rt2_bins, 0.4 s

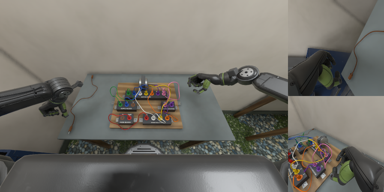R 429 -262 152, -25 54 -80, 91 40 -1, 12, tips 17 28 106, 17 66 108, 6 44 74, -10 41 66, -21 39 60. L 291 443 95, -45 7 -89, -26 -96 6, 12, tips 18 -28 107, 17 -66 108, 7 -44 74, -10 -40 66, -21 -39 60. Base. Head 0 56. Camera 92 0 587, 56 0 -83, 0 -100 0

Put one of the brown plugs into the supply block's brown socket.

0 128 128 128 128 128 128 224 128 128 128 128 128 128 128 128 128 128 128 128 128 128 128 100 117 83 135 158 169 222 128 128 128 128 128 128 128 128 128 128 128 128 128 128 128 128 128 128 128 128
